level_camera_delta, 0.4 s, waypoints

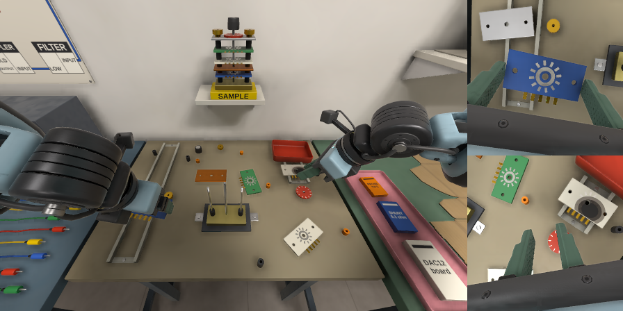R 194 336 300, -35 87 34, 69 0 72, 29. L -194 327 196, -11 93 36, 98 16 -11, 97. Base. Head 0 43. Camera 444, 0 68 73, 100 0 0

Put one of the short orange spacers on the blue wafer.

R447547521500447500501 L566444498499495487490 B500500500 E500500
